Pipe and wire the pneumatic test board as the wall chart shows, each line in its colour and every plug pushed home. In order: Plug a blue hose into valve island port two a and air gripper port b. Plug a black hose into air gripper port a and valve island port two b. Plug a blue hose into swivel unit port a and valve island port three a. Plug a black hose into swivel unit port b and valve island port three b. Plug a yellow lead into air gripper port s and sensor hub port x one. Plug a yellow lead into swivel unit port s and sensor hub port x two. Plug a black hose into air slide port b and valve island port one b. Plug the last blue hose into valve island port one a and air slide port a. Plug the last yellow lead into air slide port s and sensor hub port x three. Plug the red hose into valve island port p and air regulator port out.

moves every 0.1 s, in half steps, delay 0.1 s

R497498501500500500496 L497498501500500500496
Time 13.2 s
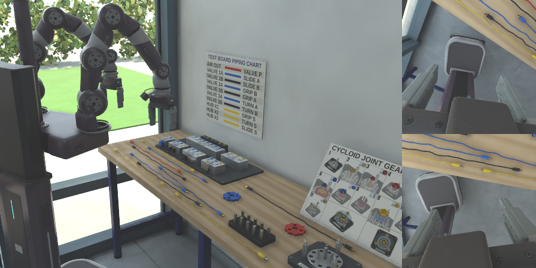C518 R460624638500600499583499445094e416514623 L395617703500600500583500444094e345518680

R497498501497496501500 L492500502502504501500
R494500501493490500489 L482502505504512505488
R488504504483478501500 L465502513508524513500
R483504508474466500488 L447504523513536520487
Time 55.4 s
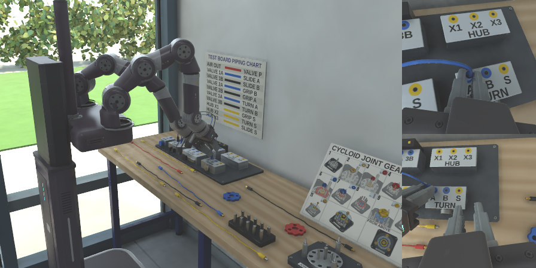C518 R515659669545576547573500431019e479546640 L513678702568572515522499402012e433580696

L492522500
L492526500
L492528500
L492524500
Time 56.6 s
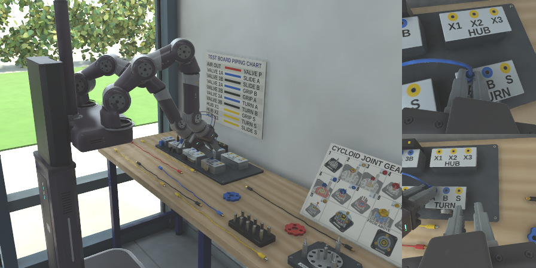C518 R515659669545576547573500431019e479546640 L513679702567572514521499402012e433582696

L494500501500500502507
hold
hold
R496498499500500500503 L498496500
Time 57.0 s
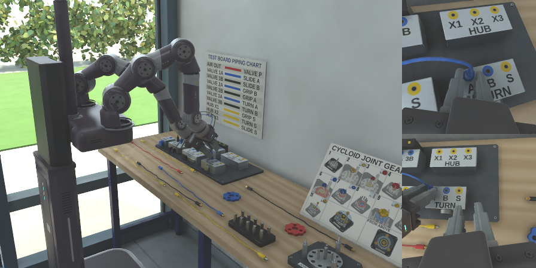C518 R515659669545576547573500431019e479546640 L513680702567573514521500402019e433582696

R495500495493494503500 L492484498
R494504490487488505507 L484470497
R490506481476480507500 L475458494502508500500
R487508475466472507507 L469452491503518503500
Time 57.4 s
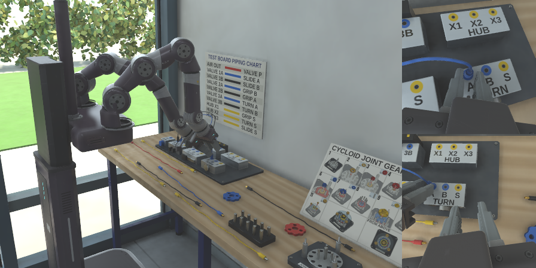C518 R515660667539581544577497436029e478544639 L511675702567573514520500402019e430575696

R488508471458468507500 L469460491507532506500
R488508469456468507507 L472478490510544508500
R489508467454468506500 L471488492516548510500
R489508467454468506505 L469490493522550511500
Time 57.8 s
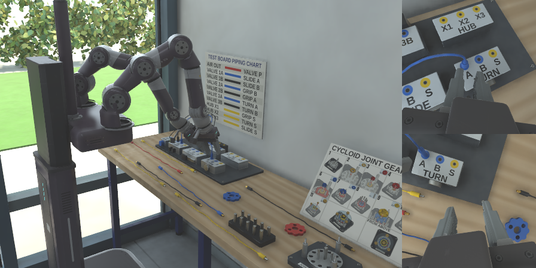C518 R513662662528592528589486457043e476542641 L505669700566575503498505400019e425570699

R491506467454470504500 L467490493524548513500
R491506467452470502500 L464492498524546513505
R491506467453470502500 L459492510527544516500
R493506468452470502500 L456492521531542519511
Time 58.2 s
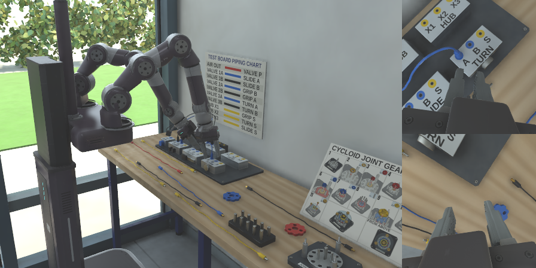C518 R511664653521598497597479489048e474543647 L497667699557582494458523412024e424562702

R493508468453468500500 L451492536532534521500
R494508470453470500503 L442492551533524526510
R494506470453470498500 L429488564534510530500
R494504470453470498500 L420486575537500535508
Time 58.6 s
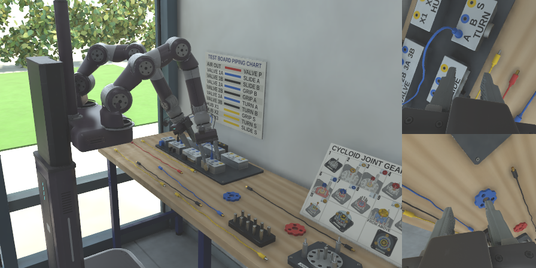C518 R511666647524593472597480516051e474547653 L488665706544590502437532429041e424555703

R495504468451468498500 L413488581539498539500
R494504470451468498500 L413494579538500541500
R497504475456470496500 L418502576536506543500
R499502477460474495500 L423508573536512543500
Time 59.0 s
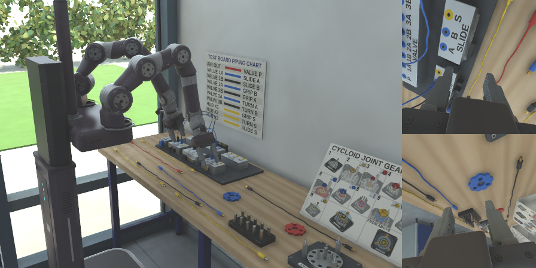C518 R510667640534578448589490544051e474554661 L470663723518595527428531438049e422551705

R498502483470480498500 L426510568533516544500
R496500489482488498500 L429510564531520546500
L431510561529520545500
L439506554526518542500
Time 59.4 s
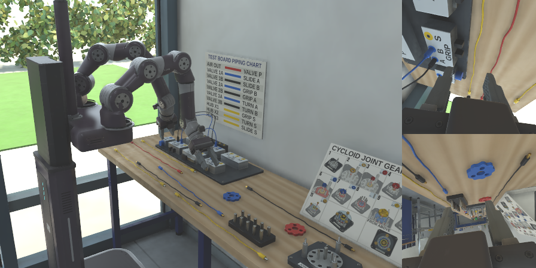C518 R511667637544565439581500558051e474561666 L455665738493588548413518454049e425555706

L454504541519514533500
L472502527512510521500
L485500513506506511500
L493500505
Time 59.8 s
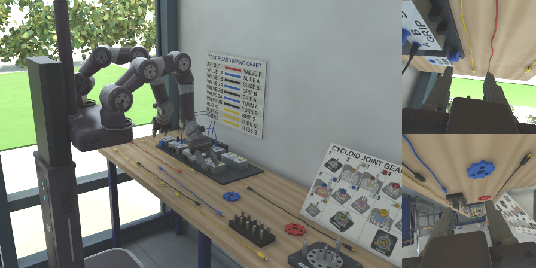C518 R511667636545565438581500559051e474562666 L445667747479577561406502466049e427560708

hold
hold
L498498500
B500496500
